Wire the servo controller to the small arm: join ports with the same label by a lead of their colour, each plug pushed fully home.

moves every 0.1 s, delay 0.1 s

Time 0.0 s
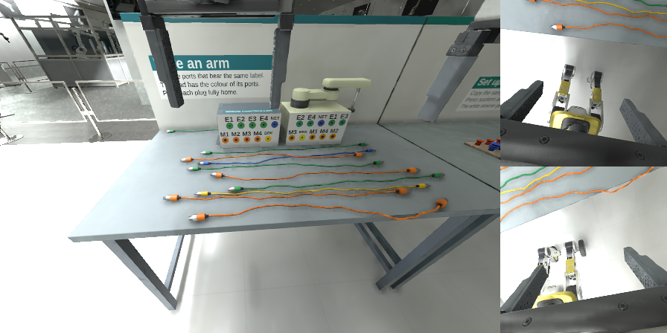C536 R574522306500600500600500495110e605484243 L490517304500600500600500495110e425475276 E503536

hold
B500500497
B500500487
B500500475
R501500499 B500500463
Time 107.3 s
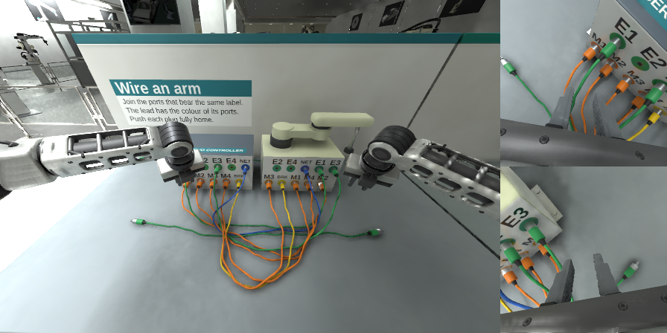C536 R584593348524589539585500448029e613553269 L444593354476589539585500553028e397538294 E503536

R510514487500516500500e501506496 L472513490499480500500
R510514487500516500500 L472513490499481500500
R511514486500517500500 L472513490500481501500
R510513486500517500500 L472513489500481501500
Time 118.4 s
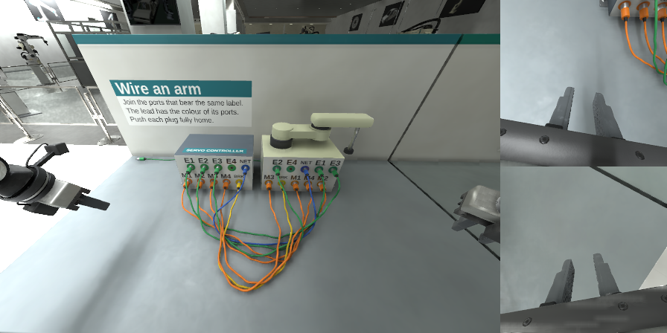C536 R616583301533589531568500427029e627528219 L400587326514589543596500470028e368535234 E503536

hold
Re501507500
hold
Re501509501
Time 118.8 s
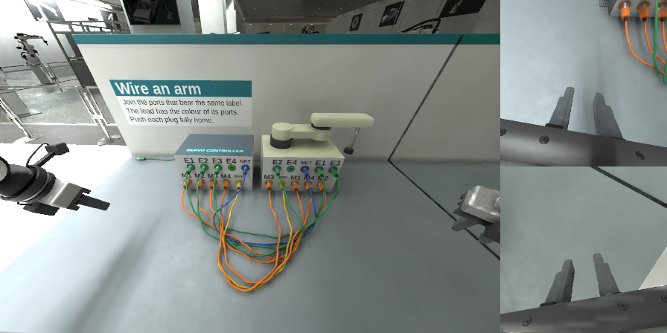C536 R615583301533589531568500427029e627529219 L400587326514589543596500470028e368535234 E503536

hold
Re500508501 Le500499500
hold
hold
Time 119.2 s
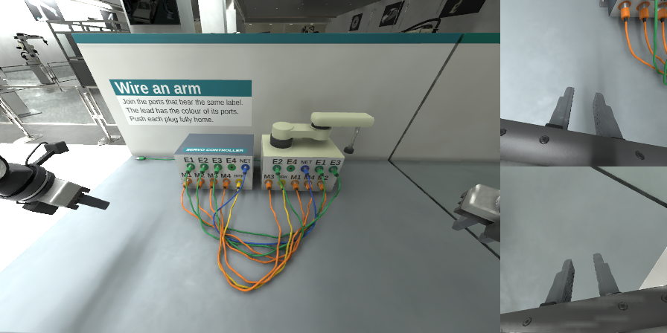C536 R615582301533589531568500427029e627532219 L400586326514589543596500470028e368534234 E503536

hold
hold
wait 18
B500500504
B500500510
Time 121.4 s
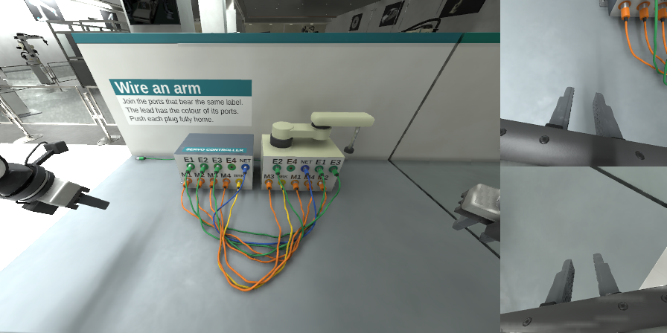C536 R615582302533589531568500427029e627532219 L400586326514589543596500470028e368534234 E503536

B500500517
B500500524
R499500501 L499500500 B500500530
B500500537
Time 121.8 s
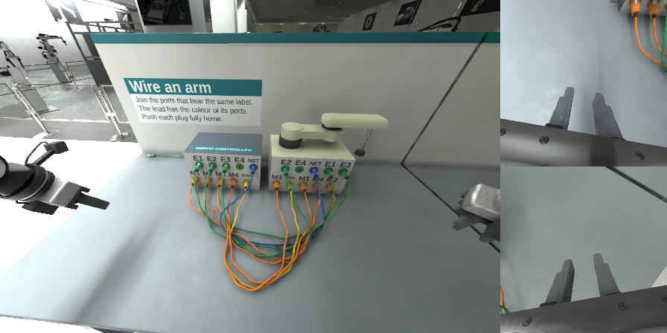C536 R615582302533589531568500427029e627532217 L400586326514589543596500470028e368534236 E503536

B500500543
L500500499 B500500548
B500500553
R500500501 B500500559
